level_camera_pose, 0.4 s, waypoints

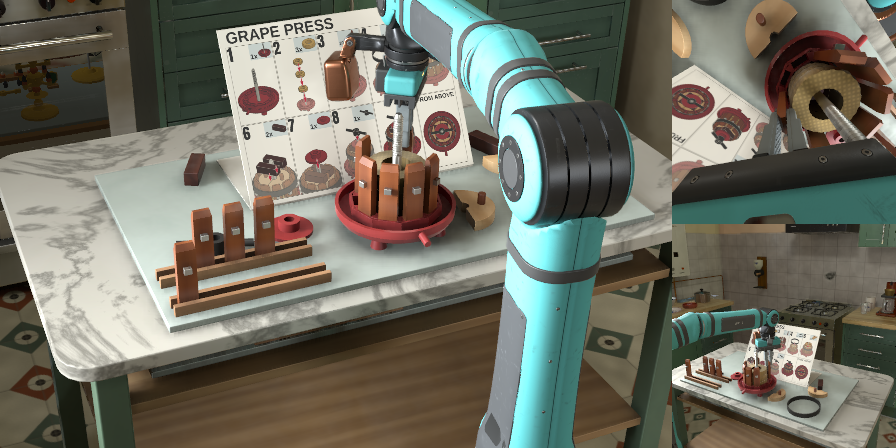R 110 779 1553, 0 100 0, -23 0 -97, 10. Camera 914, 0 52 86, 100 -1 0
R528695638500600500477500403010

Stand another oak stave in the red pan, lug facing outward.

R527695638500600500478500403032
